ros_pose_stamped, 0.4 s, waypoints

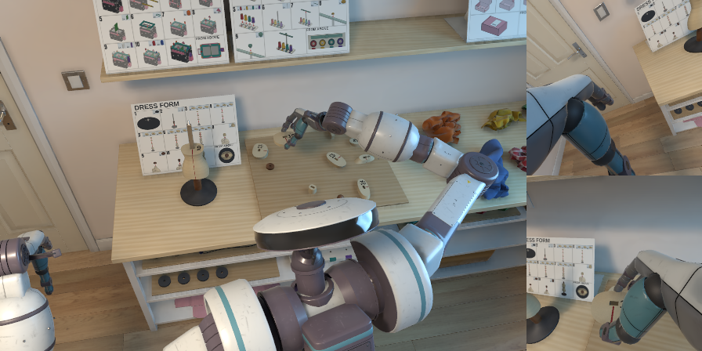R 767 -247 1083, 17 54 -83, 96 -28 1, 42, tips 22 15 153, 22 100 155, 9 55 79. L 503 597 1106, 0 0 -100, -100 0 0, 119, tips 22 14 152, 30 -130 154, 6 -130 154. Base. Camera -305 301 2150, 63 -27 -73, -38 -92 1
right_pose: {position: {x: 0.7671, y: -0.2466, z: 1.0830}, orientation: {x: -0.765, y: -0.572, z: -0.239, w: 0.174}}
right_gripper: {position: 0.0423}
right_thumb: {thumb_x: 0.0216, thumb_y: 0.0146, thumb_z: 0.1534}
right_index: {index_x: 0.0219, index_y: 0.0997, index_z: 0.1548}
right_middle: {middle_x: 0.0086, middle_y: 0.0549, middle_z: 0.0794}
left_pose: {position: {x: 0.5029, y: 0.5966, z: 1.1064}, orientation: {x: 0.707, y: -0.708, z: 0.000, w: 0.000}}
left_gripper: {position: 0.1190}
left_thumb: {thumb_x: 0.0215, thumb_y: 0.0137, thumb_z: 0.1519}
left_index: {index_x: 0.0299, index_y: -0.1297, index_z: 0.1536}
left_middle: {middle_x: 0.0058, middle_y: -0.1302, middle_z: 0.1545}
base: {forward: 0.0000, left: 0.0000, turn_left: 0.000}

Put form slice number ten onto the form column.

right_pose: {position: {x: 0.7945, y: -0.1159, z: 1.1482}, orientation: {x: -0.790, y: -0.537, z: -0.247, w: 0.162}}
right_gripper: {position: 0.0272}
right_thumb: {thumb_x: 0.0225, thumb_y: 0.0301, thumb_z: 0.1523}
right_index: {index_x: 0.0234, index_y: 0.0850, index_z: 0.1537}
right_middle: {middle_x: 0.0086, middle_y: 0.0549, middle_z: 0.0793}
left_pose: {position: {x: 0.5029, y: 0.5968, z: 1.1058}, orientation: {x: 0.707, y: -0.708, z: 0.001, w: 0.000}}
